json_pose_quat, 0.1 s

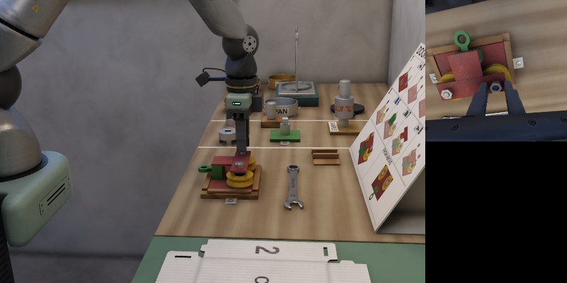R 283 -429 77, 0 0 -100, 100 -10 0, 26. Camera -811 -531 459, 94 14 -32, 14 -99 -4
{"arm": {"position": [0.283, -0.429, 0.077], "rotation": [0.001, -0.741, -0.672, 0.001], "gripper": 0.026}}

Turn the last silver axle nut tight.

{"arm": {"position": [0.282, -0.429, 0.077], "rotation": [0.001, -0.599, -0.801, 0.001], "gripper": 0.000}}
